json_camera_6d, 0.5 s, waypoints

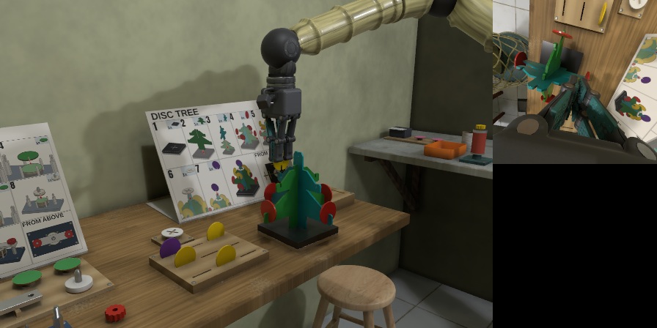R 79 -24 977, 2 97 24, -62 -18 76, 2. Camera 411, -2 -97 -25
{"arm": {"position": [0.079, -0.024, 0.977], "rotation": [-0.785, 0.165, -0.597, -0.619, -0.181, 0.764], "gripper": 0.002}}

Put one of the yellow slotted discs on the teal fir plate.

{"arm": {"position": [0.078, -0.020, 0.978], "rotation": [-0.785, 0.165, -0.597, -0.619, -0.181, 0.764], "gripper": 0.000}}
